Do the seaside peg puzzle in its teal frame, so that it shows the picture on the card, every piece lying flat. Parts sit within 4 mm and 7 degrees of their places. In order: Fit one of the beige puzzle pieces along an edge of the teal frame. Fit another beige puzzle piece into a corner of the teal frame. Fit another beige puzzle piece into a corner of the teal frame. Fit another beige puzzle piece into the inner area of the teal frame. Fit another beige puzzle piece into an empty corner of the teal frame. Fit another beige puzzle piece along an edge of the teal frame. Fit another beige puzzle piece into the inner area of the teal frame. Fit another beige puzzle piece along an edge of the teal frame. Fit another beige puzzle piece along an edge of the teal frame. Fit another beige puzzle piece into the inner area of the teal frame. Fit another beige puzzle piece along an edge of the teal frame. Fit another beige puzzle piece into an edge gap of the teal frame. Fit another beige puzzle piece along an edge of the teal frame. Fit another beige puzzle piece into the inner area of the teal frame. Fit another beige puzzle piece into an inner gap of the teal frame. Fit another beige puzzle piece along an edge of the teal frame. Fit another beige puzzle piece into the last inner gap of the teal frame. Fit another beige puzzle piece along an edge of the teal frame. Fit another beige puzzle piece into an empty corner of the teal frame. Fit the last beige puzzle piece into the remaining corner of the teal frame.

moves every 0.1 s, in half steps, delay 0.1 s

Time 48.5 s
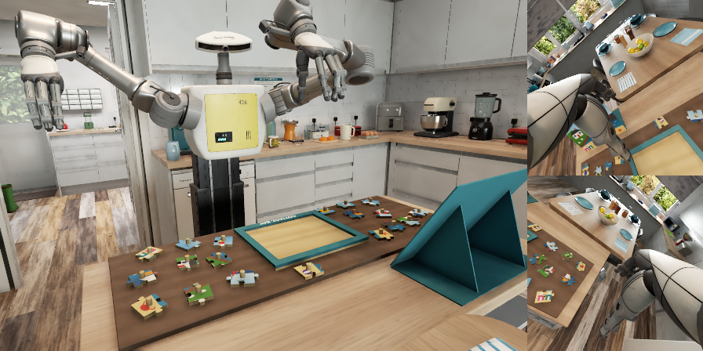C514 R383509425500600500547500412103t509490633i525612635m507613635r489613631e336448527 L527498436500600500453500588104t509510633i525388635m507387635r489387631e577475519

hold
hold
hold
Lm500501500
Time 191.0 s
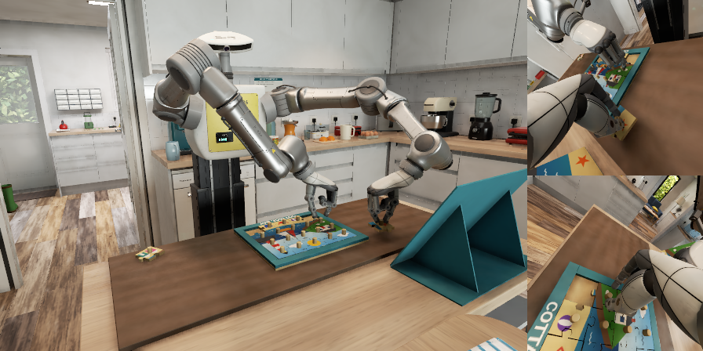C514 R540586479500600500596500526011t515531635i516570636m507547577r490544570e453477451 L579583459501600500600499494001t516463634i518439636m507452574r489455565e594495532

R399486467500490500500m499500502 L388476508499438498500e520438542
R380490462500490500500m499500502 L365482510499426498500e510434534
R376490459500490500500m500500502 L359484511497424497500
R376492459502490501500 L359488511496422499500
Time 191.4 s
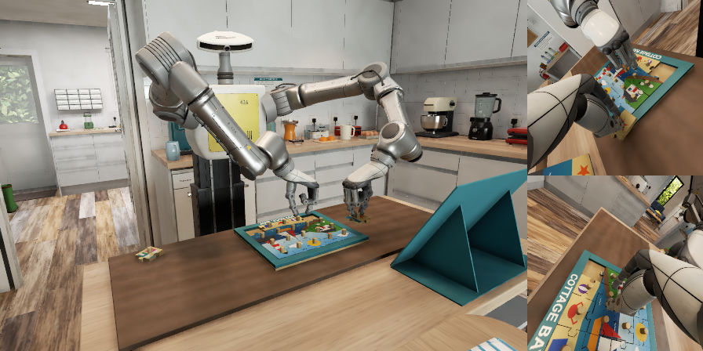C514 R519582472501600500595499532011t515531635i516570636m506547579r489544571e429476444 L556578461503600501593497538001t516463634i518439636m507452574r489455565e596480538

R376494459502490501500 L359492511496422499500
R376496459499488502500 L356498512494422498500m500500499
R376498459499488502500 L358500513494424498500
R374500459501490502500 L361504511494422498500e347440396
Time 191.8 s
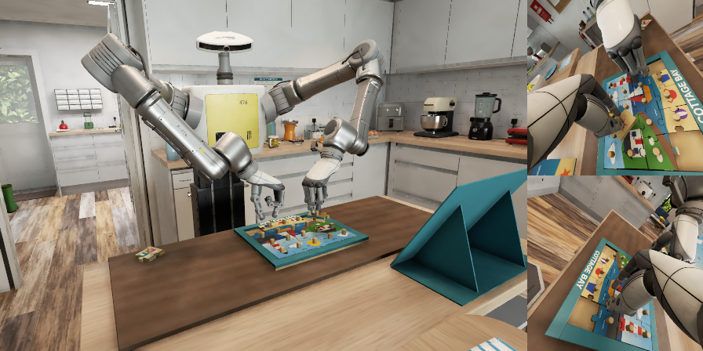C514 R494581464501600500592499540011t515531635i516570636m507547580r489544571e401477443 L527577463505600500558497582001t516462634i518439636m507452573r489455565e577462525

R374500461501490502500 L363508510493422496500e348478400
R378502462499488502500 L366514513493424494500e367520409
R380504460499488502500 L380518516495430495500e370536421
R382504461501490502500 L415522515497448495500
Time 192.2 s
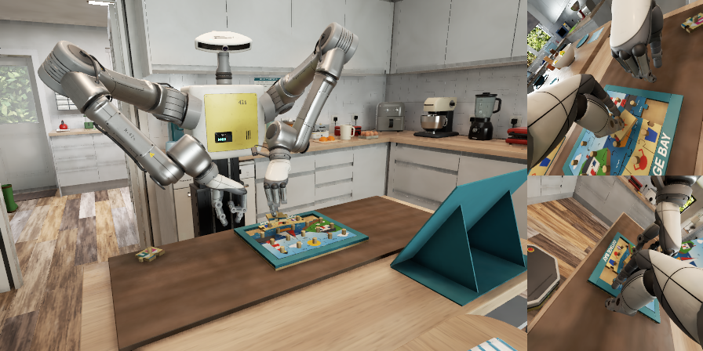C514 R467582455501600500588499547011t515531635i516570636m507547580r489544571e376480450 L498579465506600500506500600001t516462634i518439636m507452573r489455565e548462507

R380506460501490502500 L447526511497468497500
R380508460499490502500 L476528506
R380510460499490502500 L493524504498496499500
R382510463499488502500e437520542 L501518502
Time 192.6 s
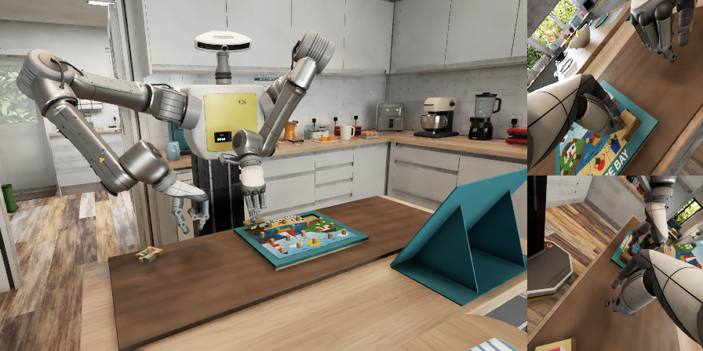C514 R442583447501600500585499553011t515531635i516570636m507547580r489544571e358482460 L488585466508600500485501599001t516462634i518439636m507452573r489455565e538468502

R389510465499490502500e452520535 L501512502e510524494
R418508474499494502500e472512522 Le511520497
R452504485501496502500
R481500493
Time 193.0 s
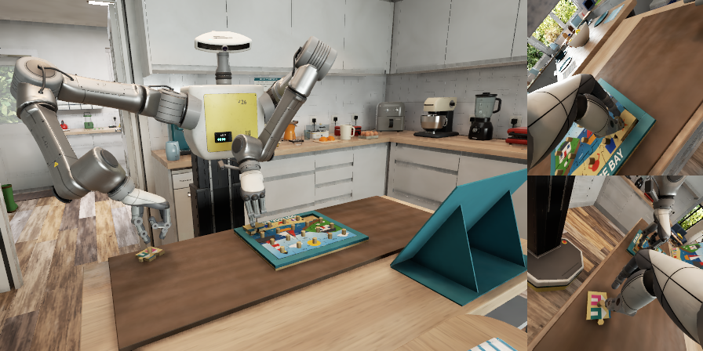C514 R421585440501600500582499558011t515531635i516570636m507547580r489544571e349485466 L488587466508600500485502599001t516462634i518439636m507452573r489455565e539471501

R496498499
hold
hold
hold
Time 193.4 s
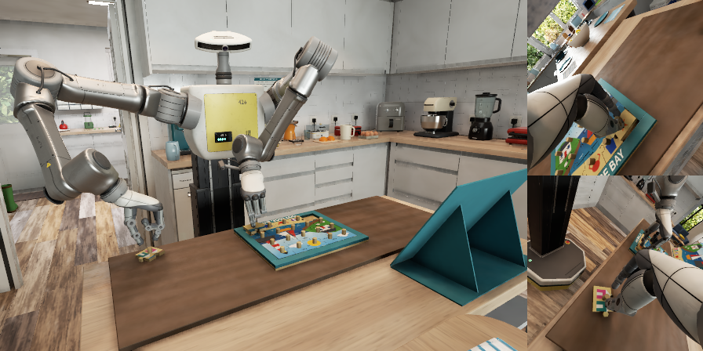C514 R420586440501600501581499558011t515531635i516570636m507547580r489544571e349485466 L488587466508600500485502599001t516462634i518439636m507452573r489455565e539471501

hold
R503498503
R505498503 L503500503
hold
L503498505
hold
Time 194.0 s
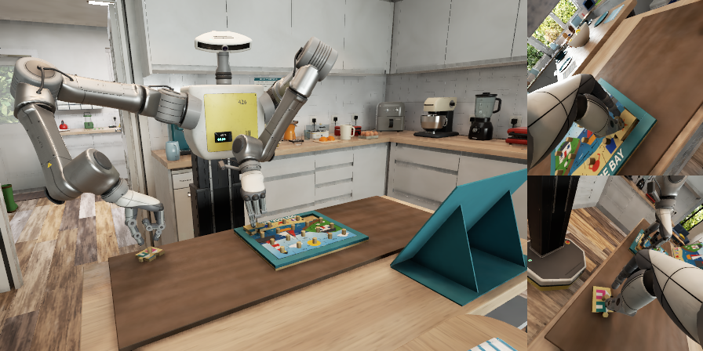C514 R421586440500600501581499558011t515531635i516570636m507547580r489544571e350485466 L489587466508600500485502599001t516462634i518439636m507452573r489455565e540471501

hold
R499512504498500501500 L499500502498506499500
R499526504 L501500502498510499500
R501528504 L501502502
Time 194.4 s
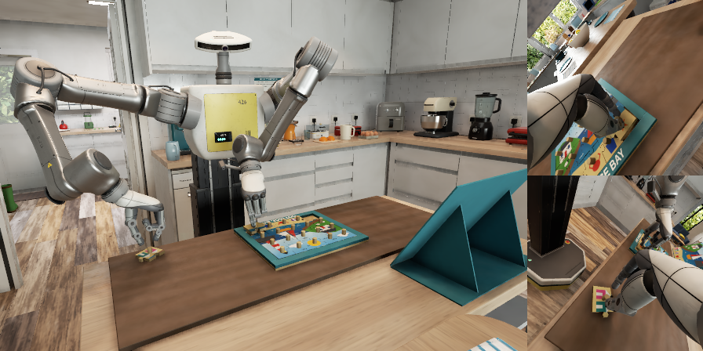C514 R420588440500600500581500558011t515531635i516570636m507547580r489544571e350486465 L489587466508600499488502599001t516462634i518439636m507452573r489455565e541471501

R501518502t500503500i500497500 L501502502
R501510502t501507500i501493500 L499506504
R499506504 L499508504
Rt501506500i501493500
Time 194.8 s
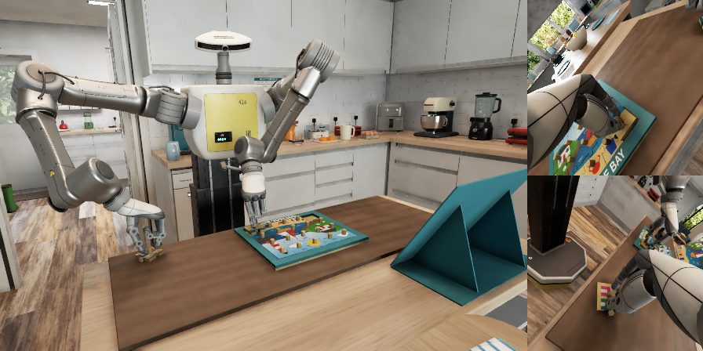C514 R420592440500600500581500558005t516535635i517566636m507547580r489544571e351487464 L489589466508600498489502599001t516463634i518440635m507452573r489455565e541473501

Rt501506500i501493500 L501502502
Rt500502499i500497499
Rt501506497i501494497m500500498r500500498
Rt501506497m500500496r500500497
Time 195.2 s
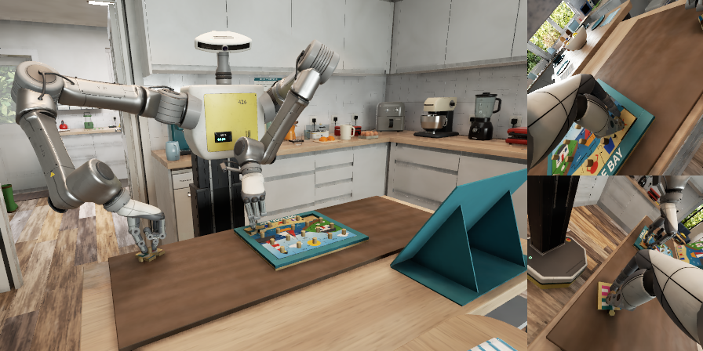C514 R420592440500600500581500558001t516538635i517562636m507547580r489544571e351488464 L489589466508600498489503599001t516463634i518440635m507452573r489455565e541473500

R501498502t501509498i501492498r500500497
R501492502t501508499m500500497r500500497
R501486502t501507499m500500497r500500497
R501480502
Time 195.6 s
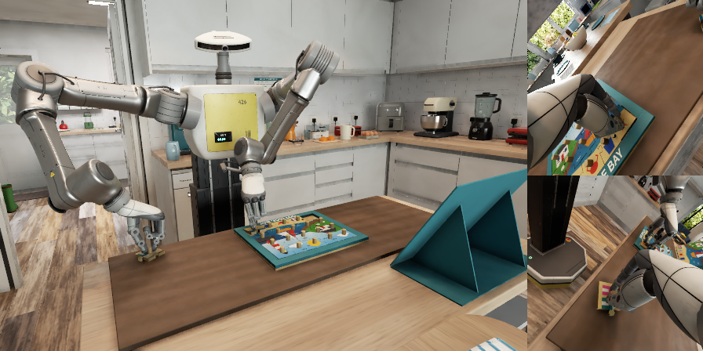C514 R420591440500600500581500558000t517539635i517562636m507547576r489544567e351487464 L489589466508600498489502599001t516463634i518440635m507452573r489455565e541473500

R501478502t501507498m500500498r500501498
R501484502
hold
hold
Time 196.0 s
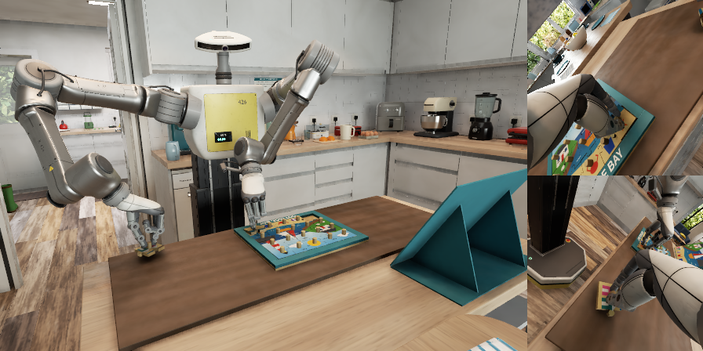C514 R420588440500600500581500558000t517539635i517562636m507547573r489545565e350486465 L489589466508600498489503599001t516463634i518440635m507452573r489455565e541473500

hold
L501496502
L501492502
L501488502i500503499
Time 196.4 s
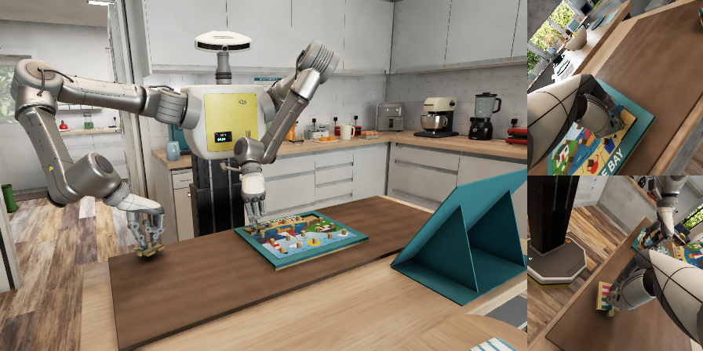C514 R420588440500600500581500558000t517539635i517562636m507547573r489545565e350486465 L489588466508600498489502599001t516463634i518440635m507452573r489455565e541473501

L501488502
hold
hold
L499496502
hold
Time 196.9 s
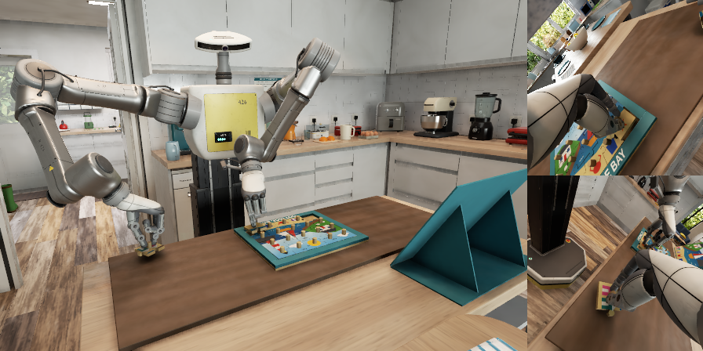C514 R420588440500600500581500558000t517539635i517562636m507547573r489545565e350486465 L489587466508600498489502599000t516462634i517439635m507452573r489455565e541471501

L501498502499502502500
L501500502505506505500
L501502502510508509500
L501504502e512500503
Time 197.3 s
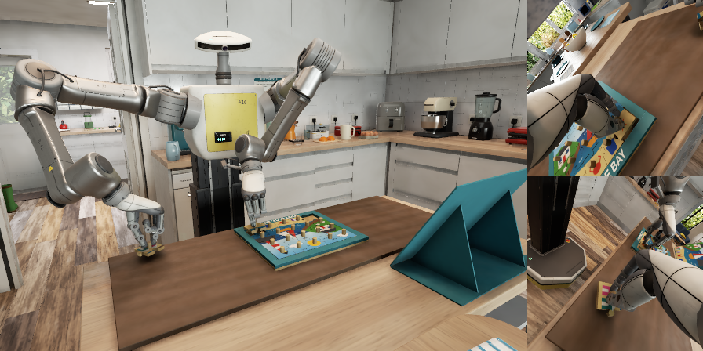C514 R420588440500600500581500558000t517539635i517562636m507547573r489545565e350486465 L489587466506600501492500600000t516462634i517439635m507452573r489455565e544472502

L501504502
L498502501
hold
L501500502
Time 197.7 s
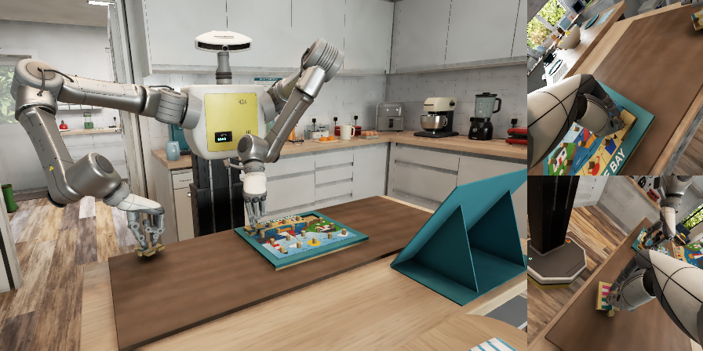C514 R420588440500600500581500558000t517539635i517562636m507547573r489545565e350486465 L488588466504600503493498600000t516462634i517439635m507452573r489455565e544472502

Rt500507498m500500499
Rt500507498
Rt500507498 L501498504
Rt500507498
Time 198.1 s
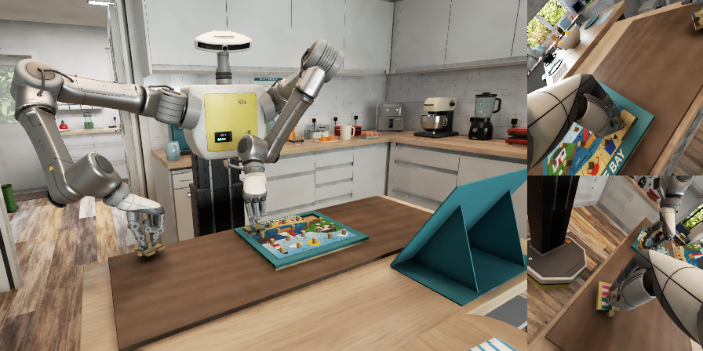C514 R420588440500600500581500558000t516539635i517562636m507547573r489545565e350486465 L489588466504600503493498600000t516462634i517439635m507452573r489455565e544472502

Rt500507498 L499500504
Rt500507498 L499502504
Rt500507498 L501504502
Rt500507498
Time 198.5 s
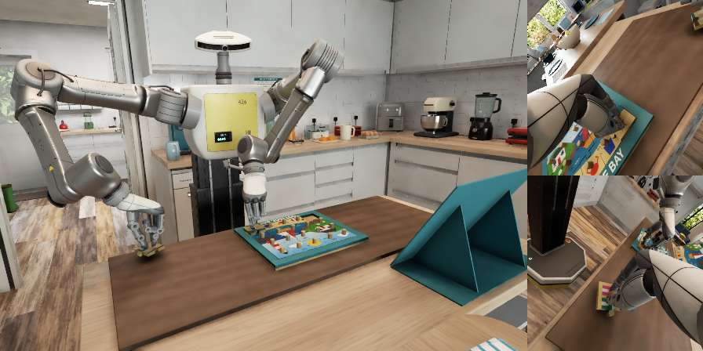C514 R420588440500600500581500558000t516538635i517562636m507547573r489545565e350486465 L488589466504600503493498600000t516462634i517439635m507452573r489455565e544473502

Rt500507498
Rt500507498
Rt500507498
Rt500507498 Lt500496499
Rt500507498 L499504502t500499500i500501500
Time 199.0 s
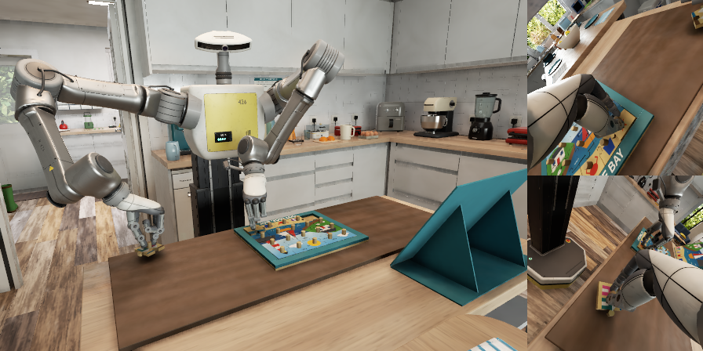C514 R420588440500600500581500558000t516538635i517562636m507547573r489545565e350486465 L489589466504600503493498600000t516462634i517439635m507452573r489455565e544473502

R501494504t500507498 L499508502t500501500i500499500
R501486502t500507498 L501510502
R503474503t500507498 Lt500501500i500499500
R512466509t500507498 L501496504499500502500t500501500i500498500
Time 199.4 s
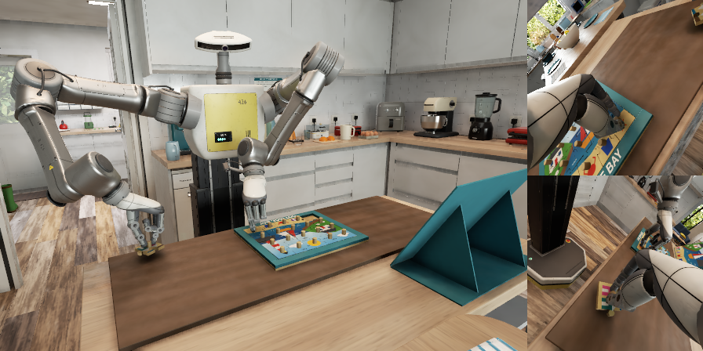C514 R420587440500600500581500558000t516538635i517562636m507547573r489545565e349485466 L488591466504600503493498600002t516464634i517439635m507452573r489455565e545475501

R528464518500502500500t500507498 L501492504t499503500i499496500
R562472531500508500500t500507498 L501490502t499505500i499492500m500500502r500501502
R594482543500512500500t500507498 L501490502t499504500i499493500r500501504
R611488550501514498500t499507498e549494461 L501486502t500502500m500500502r500501505
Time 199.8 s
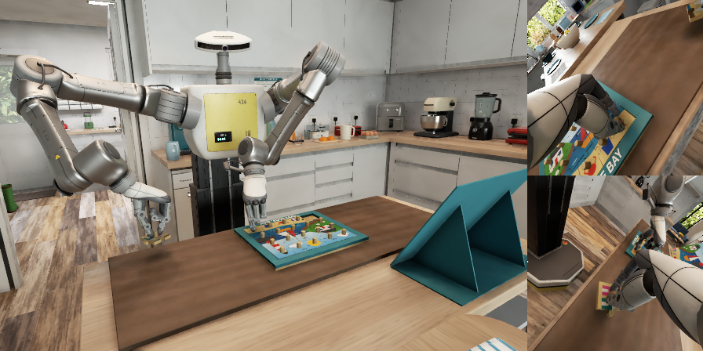C514 R430581444500600500583501555000t516538635i517562636m507547573r489545565e352483464 L488590466503600503493498600009t516467634i517434635m507452574r490456566e545474502

R614488555501516498500t499507498e559492457 L503480503m500500502
R614488555501516498500t499507498 L515472506500502500500m500500502r500500503
R613490556499516498500t499507498i501492497 L532466512500506500500m500500502e529468522
R615492557499516498500t499507498 L570468525500512500500m500500502e570470541
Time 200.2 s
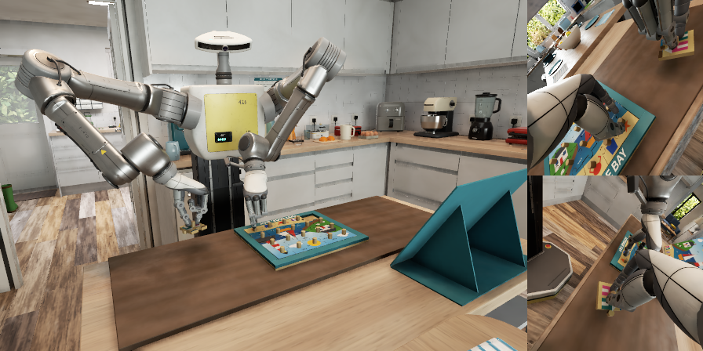C514 R453579455500600500589500546000t516538635i517562636m507547573r489545565e366480455 L490585467503600503494498600011t515469634i517431635m507452577r490456571e549468505

R617492558499516498500t499507498 L604472536499518502500t500501500i500498500m500500502e611476564
R620494556501514498500t499508498i501492498 L625476543499522504500t499505500i499495500m500500502e646498590
R620498556501514498500t499508498 L631474545499524502500t499508500i500492500e655508613
R618500556499516498500t499508498 L629474544501522502500t499510500i500490500m500501501e644512631
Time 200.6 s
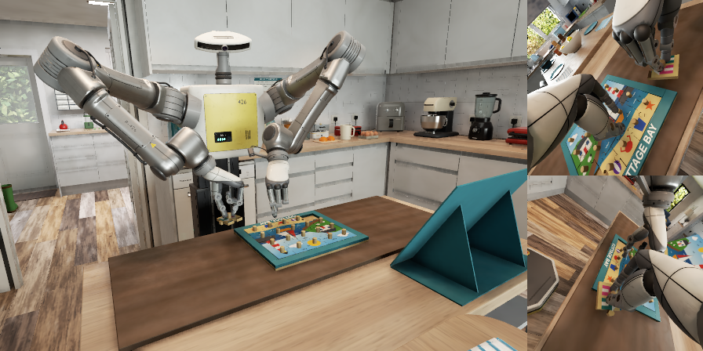C514 R478578466500600500593500536000t516538635i517562636m507547573r489545565e393474446 L512579473502600501508498600015t515471634i516427635m507452579r490456571e577466523

R613500556499516498500t499507498 L627474544501522502500t498511500i500489500m500501501e620504641
R611502556499516498500t499507498 L625472543499522502500t498511500i500489500e598502648
R613506556501516498500t499508498 L627472544499522502500t498511500i500489500e576494646
R614506555499516498500t499508498 L628472542499522502500t498511499i500489500e551488635
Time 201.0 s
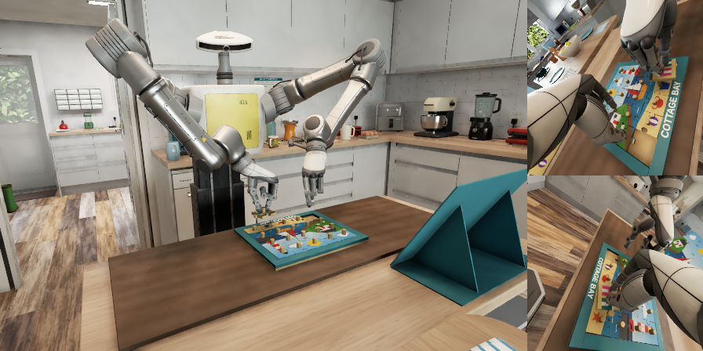C514 R502579477501600500597499525000t516538635i517561636m507547572r489545565e426466447 L539574482501600501525499597035t513484635i516414635m507453580r490456571e599467554

R611508552499514498500t499508498 L622474538499522502500t498511499i500489500
R584506541499512498500t499508498 L595480531500518500500t498512499i500489500
R559504528499508498500t499508498 L565484521500512500500t498512500i500489500
R542502519499506498500t499508498 L546486514502508501500t498511500i500489500
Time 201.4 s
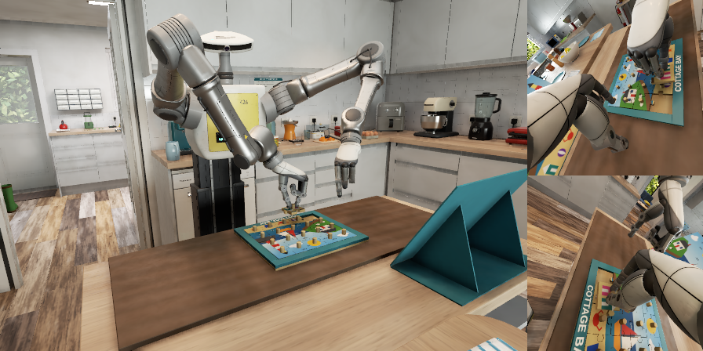C514 R523580486501600500599500515000t516538635i517561636m507547572r489545565e450464454 L563570489500600500539500592056t511498634i516400636m507453580r490456571e603463573

R541504519501506498500t499508498 L545486512502508499500t498510499i500490498
R541506519501506498500t499508498 L546488514501508498500i500494499
R537512518499506498500t499508498 L541490517500508500500
R527518515t499508498 L528494513
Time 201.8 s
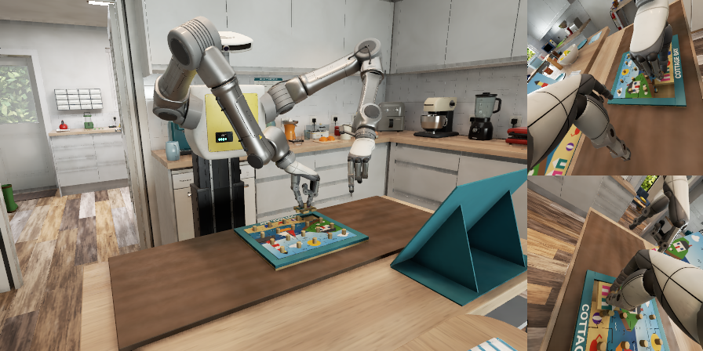C514 R532582490501600500599499511000t516538635i517562636m507547572r489545565e460465458 L573567492499600500544501590073t509509633i516388634m507453580r490456571e602459579

R510522509t499508498 L509496506
R499520502t499508498 L499496502503502497500
R496514499t499508498
R496508499t499508497 L494498500501500498500
